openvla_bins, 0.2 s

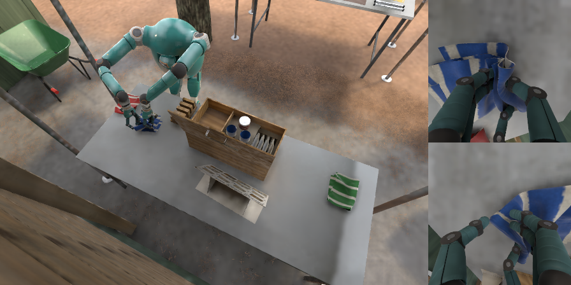R -571 -124 1608, 11 74 66, 44 -63 64, 34, tips 0 -27 145, 12 25 147, -12 25 146. L -473 -124 1624, -10 68 73, -42 63 -65, 1, tips 0 11 146, 12 -7 147, -12 -6 146. Base. Camera 1382, -3 -49 -87

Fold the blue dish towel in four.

127 127 126 128 128 128 69 128 128 128 128 128 128 128 128 128 128 128 128 128 128 128 0 128 128 128 128 128 128 128 128 128 128 128 128
